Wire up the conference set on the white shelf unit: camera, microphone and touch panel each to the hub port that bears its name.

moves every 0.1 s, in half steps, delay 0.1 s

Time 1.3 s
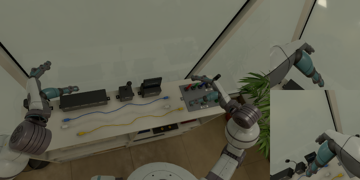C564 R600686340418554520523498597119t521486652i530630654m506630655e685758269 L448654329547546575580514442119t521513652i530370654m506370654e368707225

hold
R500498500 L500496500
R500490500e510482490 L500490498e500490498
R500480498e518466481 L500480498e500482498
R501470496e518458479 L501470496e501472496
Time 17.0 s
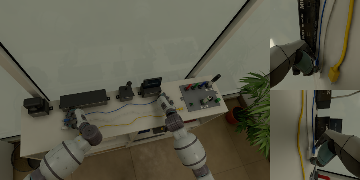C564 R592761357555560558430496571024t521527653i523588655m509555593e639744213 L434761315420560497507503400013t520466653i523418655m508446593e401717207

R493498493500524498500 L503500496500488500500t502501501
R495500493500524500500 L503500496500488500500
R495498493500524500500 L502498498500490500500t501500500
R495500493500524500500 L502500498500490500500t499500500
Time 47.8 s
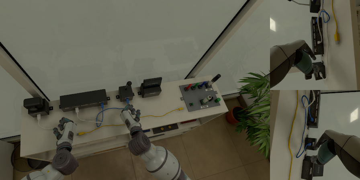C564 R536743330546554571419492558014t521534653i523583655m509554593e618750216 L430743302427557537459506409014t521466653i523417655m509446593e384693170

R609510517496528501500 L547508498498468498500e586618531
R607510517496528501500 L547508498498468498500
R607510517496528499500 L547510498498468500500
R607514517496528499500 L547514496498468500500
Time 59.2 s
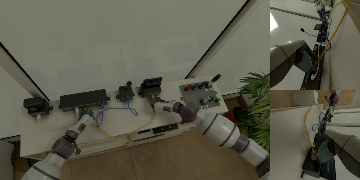C564 R565753353477560576404499472001t522543653i524573655m509556579e683690247 L460754327486560579424544452000t513457653i525430656m509444578e399715171

R499502508t500513496i502487496 L497502508t506483495i502515495m500500501
R499502508t501515495i503484495 L497502508t505481494i502517494
R499502508t501517494i503482494 L499502508t506479494i503520493
Rt501519494i503480493 Lt506477493i503522492
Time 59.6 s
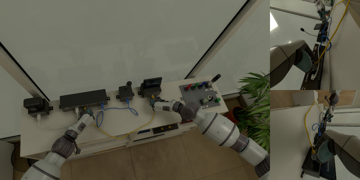C564 R565753353477560576404499472001t522543653i524573655m509556579e682690248 L460754328486560579424544452000t513457653i525430656m509444579e399715172

Rt501521493i503477492 Lt506475492i503524491
Rt502523491i505475490 Lt506472490i503526489
Lt507473491
Ri504476490
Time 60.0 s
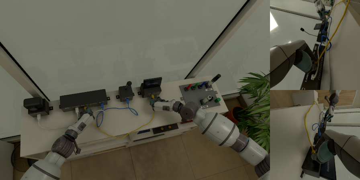C564 R565753354477560576404499472000t523543653i527572656m509556579e682690248 L460754328486560579424544452000t512457653i525431656m509444579e399715173

Rt500523492
Rt500531488i501469486 L499502504t509466487i505532485
R499504506t503541480i505459478 L499502506t511455479i507542476
R498504510t504542480 L497504508t511454478i507543475
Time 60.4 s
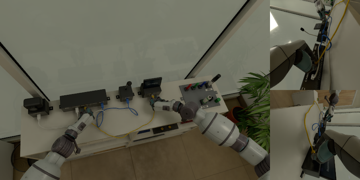C564 R565753354477560576404499472000t522543653i526572655m509556579e682690248 L460754328486560579424544452000t511456653i525431656m509444579e399715173

Ri507459478 L496502509
R498504514 L496502511t513455479
R497504518 L495504515
R497504520 L495504517
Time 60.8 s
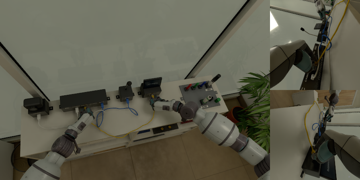C564 R565753354476560576404499472000t522544653i525572655m509556579e682691248 L460754329486560579424545452000t510456652i526433655m509444579e399715173

R494504521500500500500 L492506521
R494506525 L492506525
R493506527 L489506527t517455480i507541476
R493506527 L487508528
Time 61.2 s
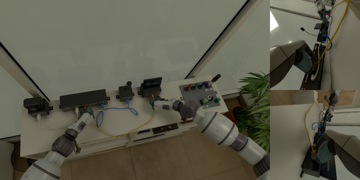C564 R565753355476560576404498471000t522544653i525572655m509556579e681691249 L460754329486560579424545452000t509456652i526435655m509444579e399715174

R495506528 L486510532
R495508530i508457476 L486510534
R495508530
R495508530
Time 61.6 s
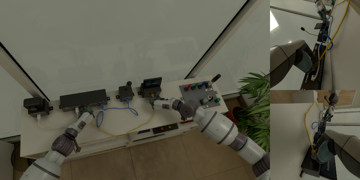C564 R565753356476560576404498471000t523544652i525572655m509556579e680692250 L460754330486560579425545452000t509458652i527437654m509444579e399715175

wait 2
L493506515t512468489i504526487
L497502504500500500500t503492499i501506498
L499500504t500501500i501500500
L500502502i500499500
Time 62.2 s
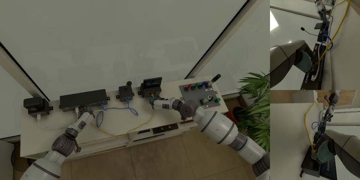C564 R565753356476561576404498471000t523544652i525572655m509556579e680691250 L460754330486560579425545452000t508459653i526436654m509444579e399715175

L501504492t501500499
L503506482i499499499
L506508479t501503500i500498499
L505508483t507504500i499492499m500501505
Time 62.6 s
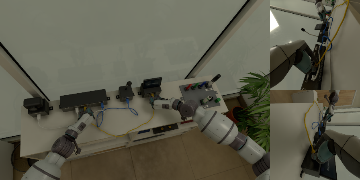C564 R565753356476561576404498471000t523544652i525572655m509556579e680691250 L460753327486560579425545453001t508461652i526433655m509444579e400715172

L501506494t512506501i498486500m500500507
Lt510502501i497489501m500500507
Lt506500500m499500507
Lt503498500i499499501m499501506
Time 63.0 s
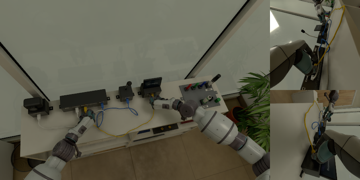C564 R565753356476561576404498471000t523544652i525572655m509556579e680691250 L461754324486560579425545453012t518466653i524421654m509445585e401715169

Lt503497500m500501505
Lm500500503
L499504508t503498500m500500502
L498506512
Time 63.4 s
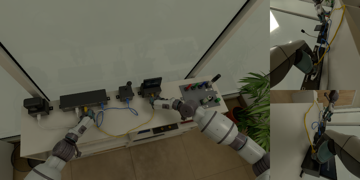C564 R565753356476561576404498471000t523544652i525572655m509556579e680691250 L461754324486560579425545453010t521463653i523420655m509446592e401715169

L498508512
hold
hold
Lt500499500i500501500
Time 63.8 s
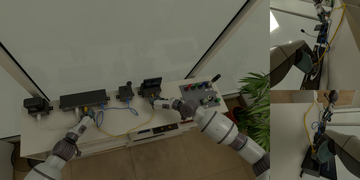C564 R565753356476561576404498471000t523544652i525572655m509556579e680691250 L461754325486560579424545453009t522463653i523420655m508446593e401715170

Lt499497500i500505500
Lt499496500i500506500
Lt499495500i500506500
Lt500495500i501506500
Lt500495500i501506500
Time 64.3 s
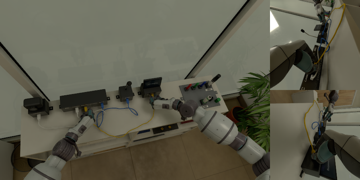C564 R565753356476561576404498471000t523544652i525572655m509556579e680691250 L461754325486560579425545453003t521459653i524426655m508446593e401715170

Lt500495500i500503500
Lt501491497i502509497m500500499
Lt502479493i504521492m500500497
Lt504468487i506532486m500501496
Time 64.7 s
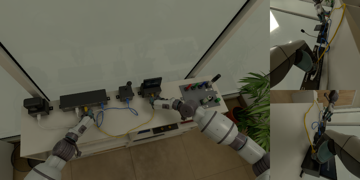C564 R565753356476561576404498471000t523544652i525572655m509556579e680691250 L461754325486560579425545453000t521457653i525430655m508446592e401715170

Lt505466485i506533483m500500496
Li505531484m500500496
Lm500500496
Lm500500496
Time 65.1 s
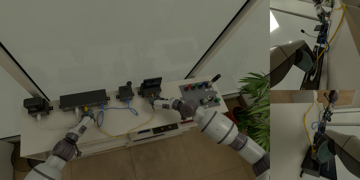C564 R565753356476561576404498471000t523544652i525572655m509556579e680691250 L461755325487560579424545453000t519453652i526436654m508446587e401715170

Lm500500496
hold
Lm500500496
hold
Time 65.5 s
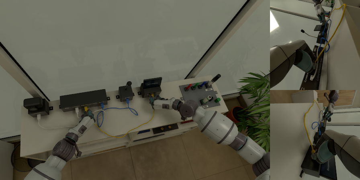C564 R565753356476561576404498471000t523544652i525572655m509556579e680691250 L461755325486560579425545453000t519453652i526436654m508446582e401715169

hold
Rt504539481i508459477 L494504511t507467486m500498498
Rt503538483i507460479 L494506513
Rt503536484i507462481 L493506515
L493506517
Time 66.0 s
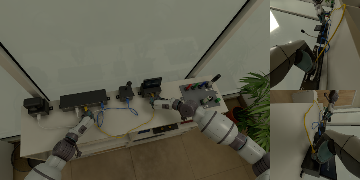C564 R565753356476561576404498471000t523544652i525572655m509556579e680691250 L461755325487560579425546453000t519453652i526436654m508444578e401715170

Rt503535485i506463482 L490506521
Rt503534485i507464482 L490506525
L487506526
Rt503534486 L487508530
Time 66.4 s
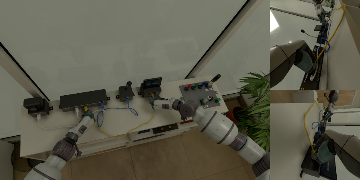C564 R565753356476561576404498471000t523544652i525572655m509556579e680692250 L462755325487560579425546453000t519454652i526436654m508444578e400715170

L486508534
L484508536
Rt503533486i507465483 L481508539
L481508541
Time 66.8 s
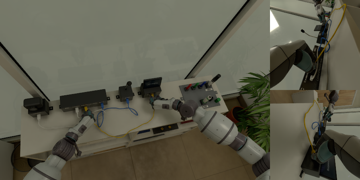C564 R565753356476561576404498471000t523544653i524571655m509556579e680692250 L461755325487560579425546453000t519454653i526437653m508444578e400715171

L482508542
hold
hold
R497504518 L490506523500498500500
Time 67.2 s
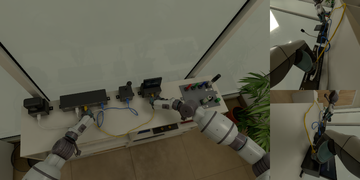C564 R565753356476561576404498471000t523544653i524571655m509556579e680692250 L461755326487560579424546453000t519455653i527438653m508444578e399715172

R499502506500500500500 L496506511
R500502500 L499506504
R500502498 L500504500
R498500498
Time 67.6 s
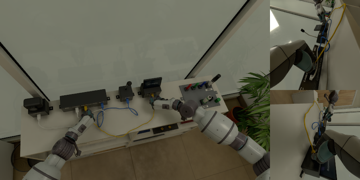C564 R565753356476561576404499471000t522543653i524572655m509556579e681691249 L461755326487560579425546453000t517454653i526438653m508444578e400715170

L500500502
L502500502500500500500
R500500498
hold
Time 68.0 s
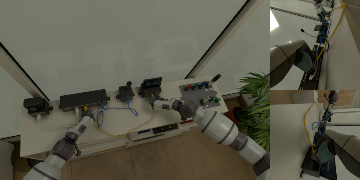C564 R565753355476561576404498471000t522543653i524571655m509556579e681691249 L461756326488560579425546453000t516453652i526438653m508444578e400715170

hold
L502498500
hold
L502498498
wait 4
R500500500t502518494i503482493 L502502502t509471488i504525487m500501501
R500500502t499500500i500499500 L499504506500500500500t507489496i501507496m500501506
Rt500499500i500501500 L499504506t506509501i497485501m500502512
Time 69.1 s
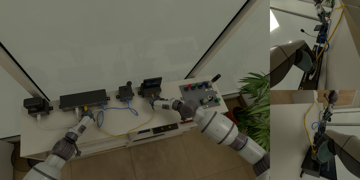C564 R565753355476561576404498471001t521543653i524572655m509556579e681691249 L461756325488560579425546453000t516453652i526437654m508444579e400715170

R500498500 L499502504t505517501i496478501m500500510
R501492496t500500499i500500499 L503490496t506519502i496476502m500500508
R502482486i500500499 L505476483t503515501m500500503
R506470477t500496500i499504500m500500501e520476491 L508462467500502502500t502510500i499496500m500500502
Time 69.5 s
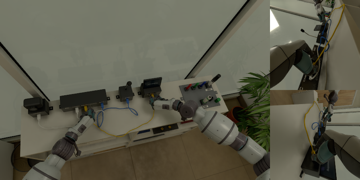C564 R565752355476561576404498471004t521541653i524574655m509556579e681691249 L461755325488560579425546453018t522469653i523415655m508445591e400715170

R510464467t500492500i499509499m500500502 L510452455497504504500i500501500m500500501
R511456459498500500500t500489501i498511500m500499509 L513450448494510513500t499499500i500502500
R511454449494502499500t500493501i499508500m500499506 L514454444488516522500t498495500
R512450443492502497500m500499509 L516456446485520526500
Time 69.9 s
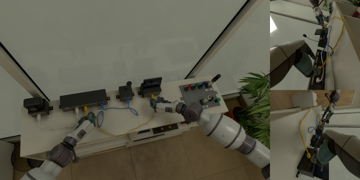C564 R567744347477561576404499472017t521532653i523583655m509555584e686686246 L463745315488562578420540456024t522474653i522414655m509446593e394706166

R513452437491502496500m500500507 L515460448485520526500t499496500
R514456442491502496500 L513466449487518526500t500498500
R513462448490502498500 L512468455488516524500
R510470457492502499500 L510474465489514518500
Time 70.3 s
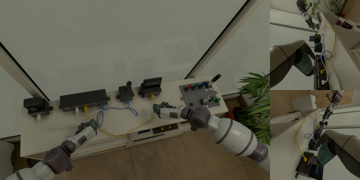C564 R570735335480566572403499474019t521530654i522586655m509554592e693679239 L466737304486567573409520465019t521469653i522414655m509446593e377680173

R508478469494502497500m500500501 L508480475491512515500
R503488484 L504490487
L501496496497502504500
hold
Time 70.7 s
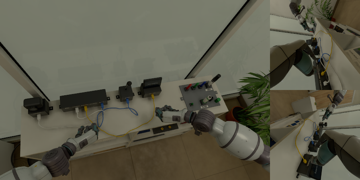C564 R571731329482569570403500475019t521530654i522586655m509554593e696676235 L468734300485569571405510470019t521469653i522414655m509446593e371664180

R500498500
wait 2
L500498498
L501496496
L501498494
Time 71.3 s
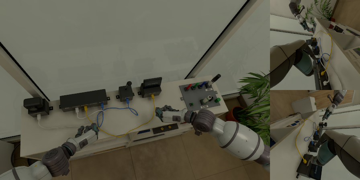C564 R571731329482569570403500475019t521530654i522586655m509554593e696676235 L468734299485569570405509470019t521469653i522414655m509446593e371663181

hold
hold
hold
hold
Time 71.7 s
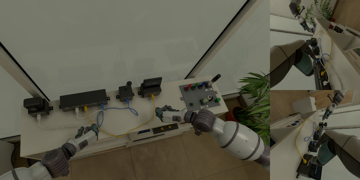C564 R571731329482569570403500475019t521530654i522586655m509554593e696676235 L468733299485569570405510470019t521469653i522414655m509446593e371663180

hold
hold
hold
hold
